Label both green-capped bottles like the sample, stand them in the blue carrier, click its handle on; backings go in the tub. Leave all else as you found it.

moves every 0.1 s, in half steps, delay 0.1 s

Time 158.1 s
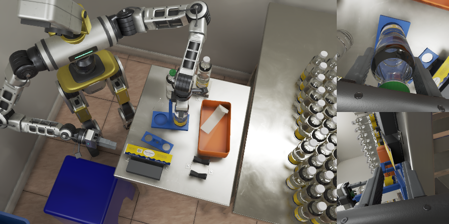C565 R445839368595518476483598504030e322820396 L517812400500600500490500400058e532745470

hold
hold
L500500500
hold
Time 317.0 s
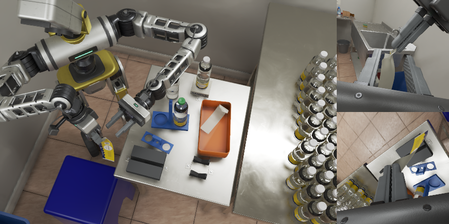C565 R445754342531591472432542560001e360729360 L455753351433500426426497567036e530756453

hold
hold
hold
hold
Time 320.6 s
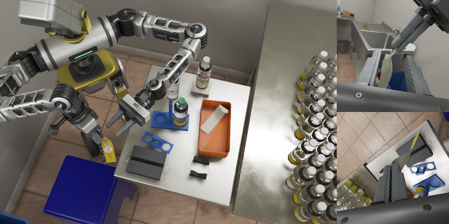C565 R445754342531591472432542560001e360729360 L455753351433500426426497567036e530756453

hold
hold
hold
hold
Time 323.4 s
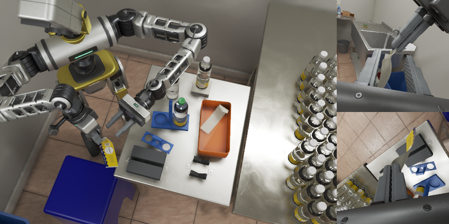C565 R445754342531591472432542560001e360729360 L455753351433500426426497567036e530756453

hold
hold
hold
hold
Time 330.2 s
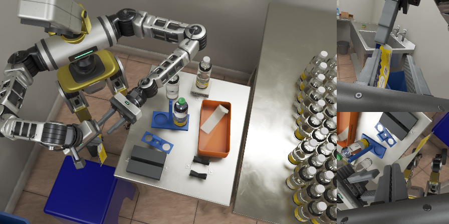C565 R445754343535591523424542450001e368740355 L447755354433500426426500567036e529755451

hold
hold
hold
hold
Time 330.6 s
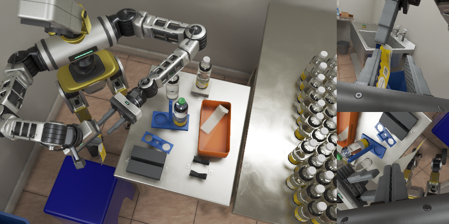C565 R445754343535591523424542451001e368740355 L447755354433500426426500567036e529755451

hold
hold
hold
hold
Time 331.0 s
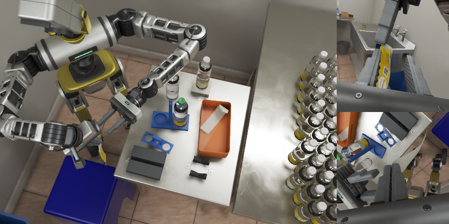C565 R445754343535591523424542451001e368740355 L447755354433500426426500567036e529755451

hold
hold
hold
hold
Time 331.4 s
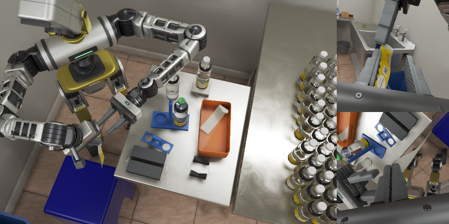C565 R445754343535591523424542451001e368740355 L447755354433500426426500567036e529755451

hold
hold
hold
hold
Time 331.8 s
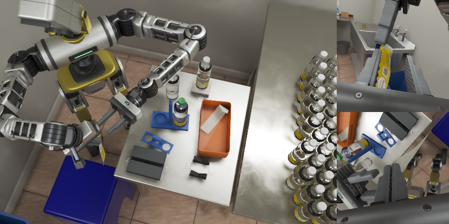C565 R445754343535591523424542451001e368740355 L447755354433500426426500567036e529755451

hold
hold
hold
hold
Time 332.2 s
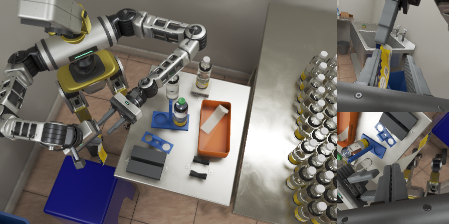C565 R445754343535591523424542451001e368740355 L447755354433500426426500567036e529755451

hold
hold
hold
hold
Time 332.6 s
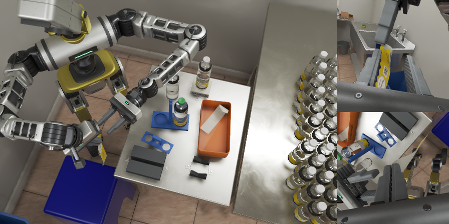C565 R445754343535591523424542451001e368740355 L447755354433500426426500567036e529755451

hold
hold
hold
hold
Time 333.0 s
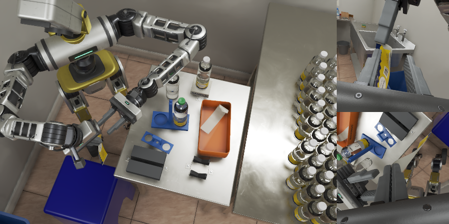C565 R445754343535591523424542451001e368740355 L447755354433500426426500567036e529755451

hold
hold
hold
hold
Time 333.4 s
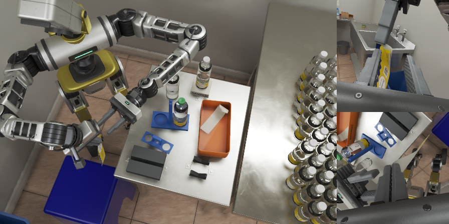C565 R445754343535591523424542451001e368740355 L447755354433500426426500567036e529755451

hold
hold
hold
hold
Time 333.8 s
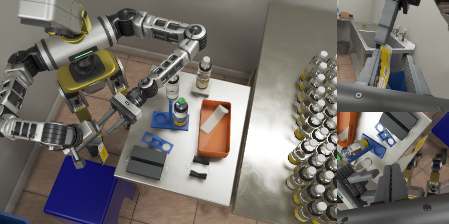C565 R445754343535591523424542451001e368740355 L447755354433500426426500567036e529755451

hold
hold
hold
hold
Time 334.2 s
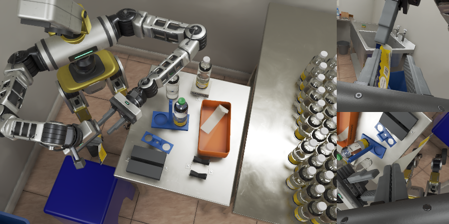C565 R445754343535591523424542451001e368740355 L447755354433500426426500567036e529755451

hold
hold
hold
hold
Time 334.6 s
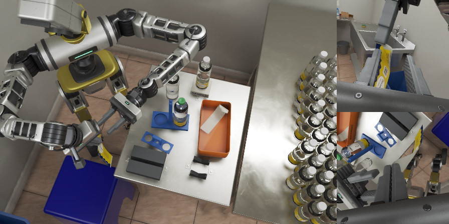C565 R445754343535591523424542451001e368740355 L447755354433500426426500567036e529755451

hold
hold
hold
hold
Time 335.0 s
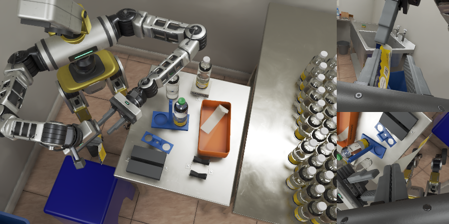C565 R445754343535591523424542451001e368740355 L447755354433500426426500567036e529755451

hold
hold
hold
hold
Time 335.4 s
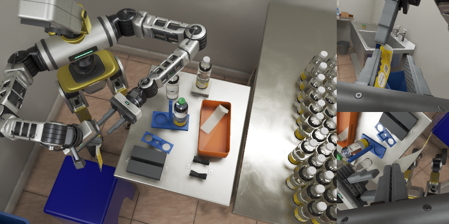C565 R445754343535591523424542451001e368740355 L447755354433500426426500567036e529755451

hold
hold
hold
hold
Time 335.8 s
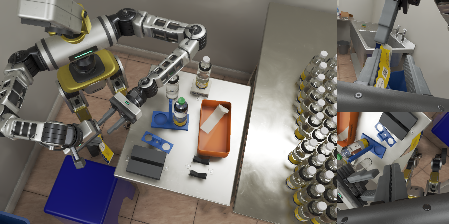C565 R445754343535591523424542451001e368740355 L447755354433500426426500567036e529755451

hold
hold
hold
hold
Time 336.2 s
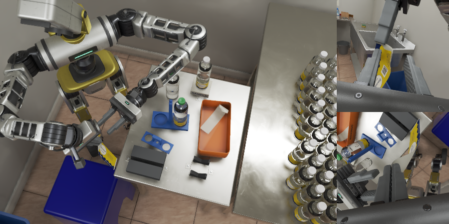C565 R445754343535591523424542451001e368740355 L447755354433500426426500567036e529755451

hold
hold
hold
hold
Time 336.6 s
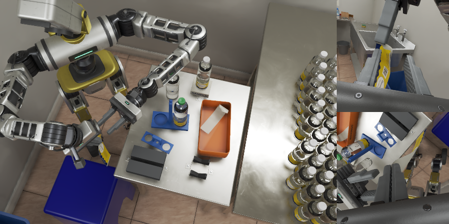C565 R445754343535591523424542451001e368740355 L447755354433500426426500567036e529755451

hold
hold
hold
L499498496503506504477
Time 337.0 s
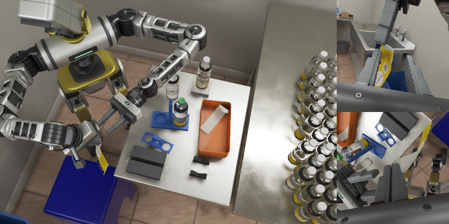C565 R445754343535591523424542451001e368740355 L447755354433500426426500567036e529755451

L497496492505512509500
L496494488509518517500
L496492486510524523500
L498492486509522521500
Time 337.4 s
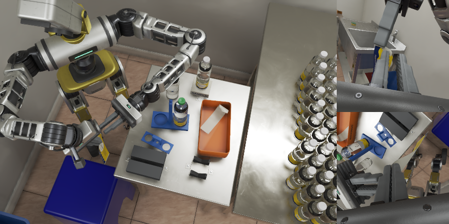C565 R445754343535591523424542451001e368740355 L446753352424495435436488576013e528762447

L496494488507518517500e490520477
L495498493503510510500e492508485
L493504495503504504500e495510491
R500500500 L493506497e497508494
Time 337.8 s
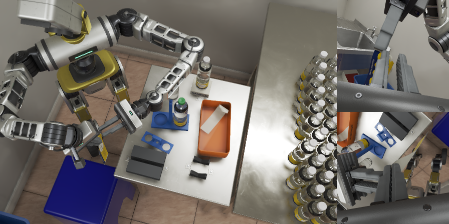C565 R445754343535591523424542451001e368740355 L445753350419491442444480581013e527766443

L493508497e497502494
L493506497
hold
hold
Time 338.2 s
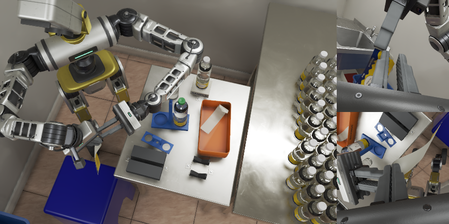C565 R445754342535591523424542451001e368740355 L444754349419491442444480581013e526766443

L500502500
hold
hold
hold
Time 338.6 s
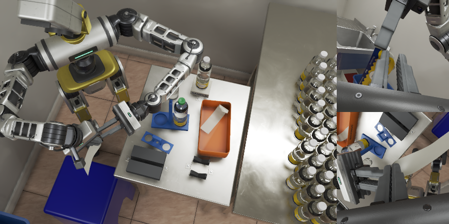C565 R445754343535591523424542451001e368740355 L444754349419491442444480580013e526766443

hold
hold
hold
hold
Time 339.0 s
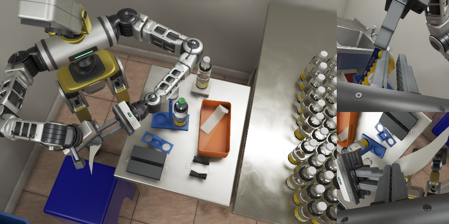C565 R445754343535591523424542451001e368740355 L444754349419491442444480580013e526766443

hold
hold
hold
hold
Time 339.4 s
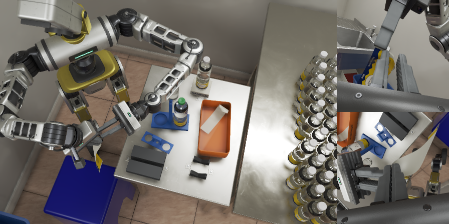C565 R445754343535591523424542451001e368740355 L444754349419491442444480580013e526766443

hold
hold
hold
hold
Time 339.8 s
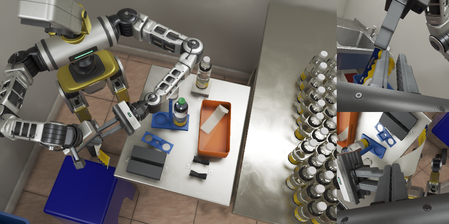C565 R445754342535591523424542451001e368740355 L444754349419491442444480580013e526766443

hold
hold
hold
hold
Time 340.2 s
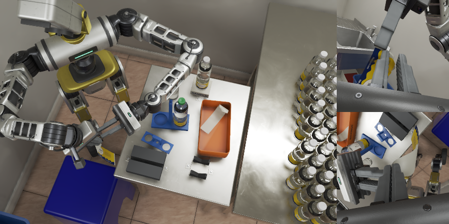C565 R445754342535591523424542451001e368740355 L444754349419491442444480580013e526766443

hold
hold
hold
hold
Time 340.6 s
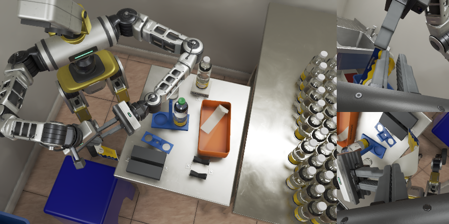C565 R445754342535591523424542451001e368740355 L444754349419491442444480580013e526766443

hold
hold
hold
hold
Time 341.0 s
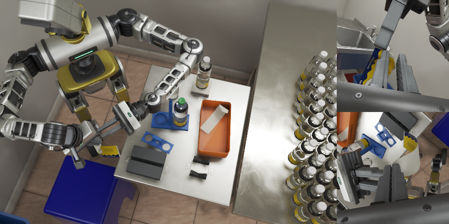C565 R445754342535591523424542451001e368740355 L444754349419491442444480580013e526766443

hold
hold
hold
hold
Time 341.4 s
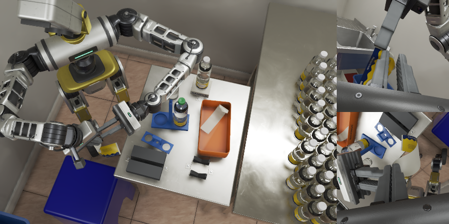C565 R445754342535591523424542451001e368740355 L444754349419491442444480580013e526766443

hold
hold
hold
hold
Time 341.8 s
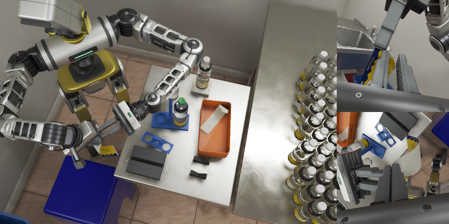C565 R445754342535591523424542451001e368740355 L444754349419491442444480580013e526766443

hold
hold
hold
hold
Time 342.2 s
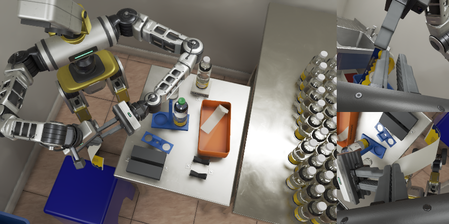C565 R445754343535591523424542451001e368740355 L444754349419491442444480580013e526766443

hold
hold
hold
hold
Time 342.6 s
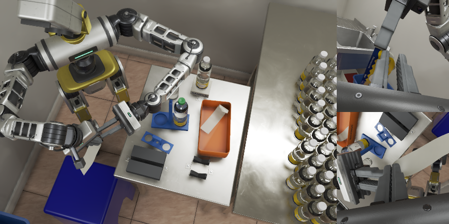C565 R445754342535591523424542451001e368740355 L444754349419491442444480580013e526766443

hold
hold
L502500502500500500509
hold
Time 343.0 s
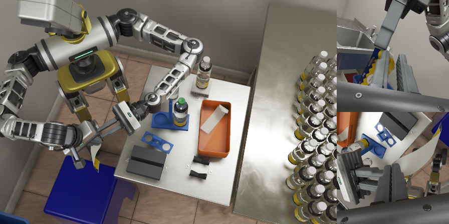C565 R445754342535591523424542451001e368740355 L444754349419491442444480580013e526766443

L505500505
L507500505
L507504505
L505508505
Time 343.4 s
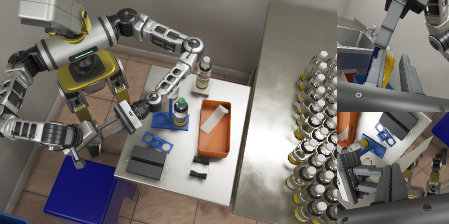C565 R445754343535591523424542451001e368740355 L445755350419491442444480580022e527767444

L503510506
L503512504
L500510502
L500508502
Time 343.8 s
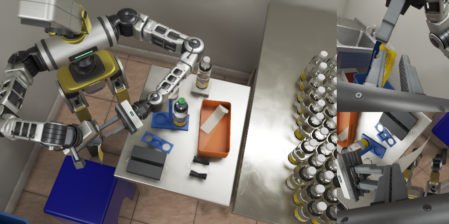C565 R445754343535591523424542451001e368740355 L446757351419491442444480580022e527768445

hold
hold
hold
hold
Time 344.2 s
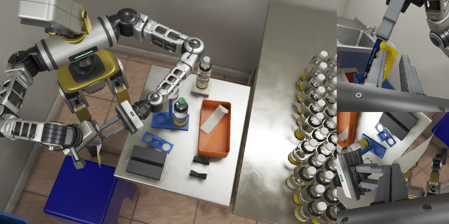C565 R445754343535591523424542451001e368740355 L446757351419491442444480580022e527769445

hold
hold
hold
hold
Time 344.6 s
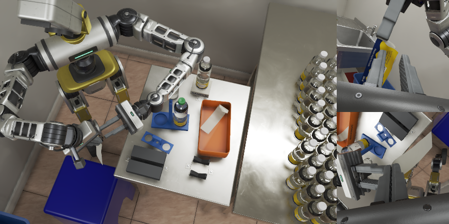C565 R445754342535591523424542451001e368740355 L446757351419491442444480580022e527769445

hold
hold
hold
hold
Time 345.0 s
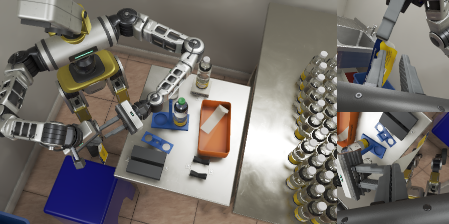C565 R445754342535591523424542451001e368740355 L446757351419491442444480580022e527769445

hold
hold
hold
hold
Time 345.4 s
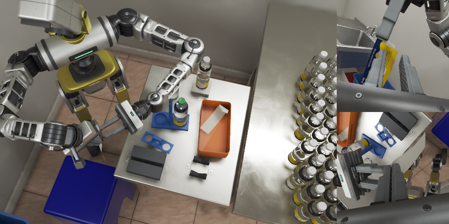C565 R445754342535591523424542451001e368740355 L446757351419491442444480580022e527769445

hold
hold
hold
L500500500500500500508
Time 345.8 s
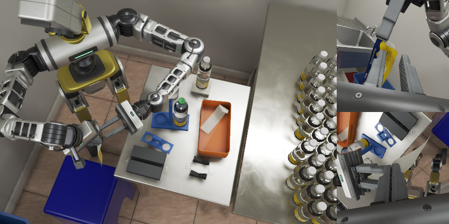C565 R445754342535591523424542451001e368740355 L446757351419491442444480580022e527769445

R500500500500504500500 L502500502
R500500500500512500500 L505500503
R500500500500520500500 L507502505
R500500500500524500500 L509502507
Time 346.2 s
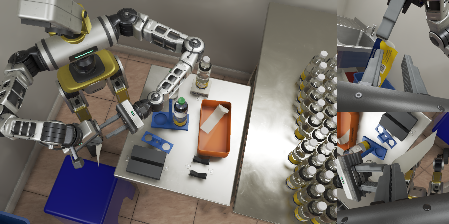C565 R445754343537591520420542457001e366740355 L447758352419491442444480580030e528769446

R500500500500526500500 L511500506
R500500500500526500500 L511498504
R500500500500526500500 L508496501
R500500500500526500500e482490503 L508494499
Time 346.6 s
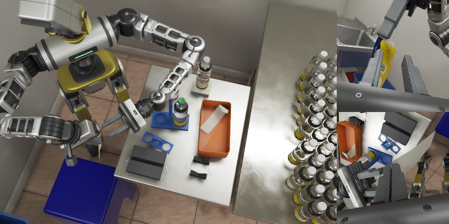C565 R445754343540591514414542471001e364740355 L449758353419491442444480580030e529769447

R500498500500526500500 L508494499
R500498500500526500500 L508494499
R500500500500526500500 L508494499
R500500500500526500500 L508494499
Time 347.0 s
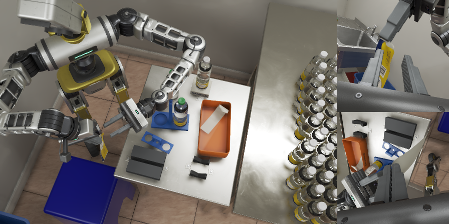C565 R445754342542591504410542491001e360738356 L451756353419491442444480581030e529768448

R500500500500526500500 L508494499
R500500500500526500500 L508494499
R500500500500520500500 L506494499
R500500500500514500500 L504496499
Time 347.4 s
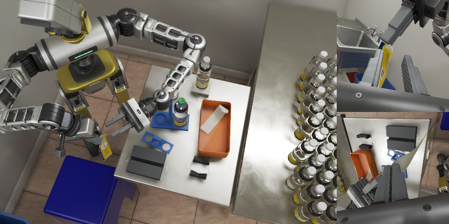C565 R445754343542591497410542508001e359737356 L452755353419491442444480580030e529767449

R500500500500508500500
L502500500
hold
hold
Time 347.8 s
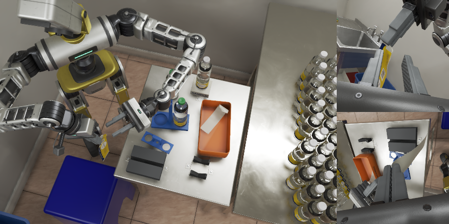C565 R445754343542591495410542511001e358737356 L453754352419491442444480580030e529767449

hold
hold
hold
hold
